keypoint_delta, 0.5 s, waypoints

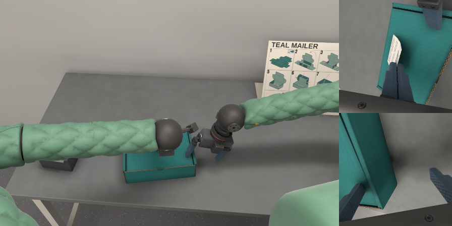R 110 865 599, -35 93 -3, 93 36 9, 110. L -27 767 598, -6 82 57, 8 57 -82, 0. Base. Camera 933, -1 73 68, 100 1 0

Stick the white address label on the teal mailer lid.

R500508500501502498502500497 L502540479500501499500501499 B500500500
